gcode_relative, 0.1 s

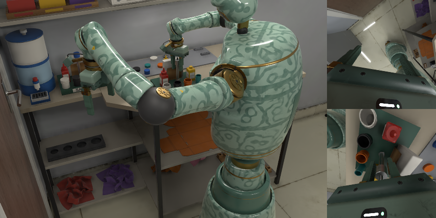R 424 -273 114, -2 -2 -100, 97 -23 -2, 34. L 413 410 324, 0 0 -100, 0 -100 0, 110. Base. Camera -135 1150 889, 34 -76 -56, -92 -39 -3

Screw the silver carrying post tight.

T1 G91 G1 X-0.5 Y0.0 Z0.7 A0.2 B0.2 C0.1 S0.2
